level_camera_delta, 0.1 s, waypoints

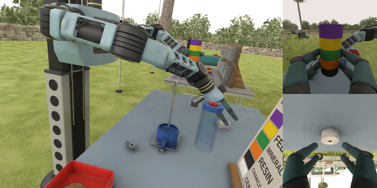R 370 269 614, 69 71 -15, 21 0 98, 58, tips 19 -37 131, 19 37 131, -19 37 131, -19 -37 131. L 237 71 762, 1 0 -100, -100 0 -1, 40, tips 19 29 131, 19 -28 131, -19 -28 130, -19 28 130. Base. Camera 320, 3 32 95, 100 -9 0

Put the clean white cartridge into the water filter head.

R502516499500501500499t500500500i500500499m500500500r500500500 L499500499501499501485t500487497i500522493m500524492r500477492 B500500500
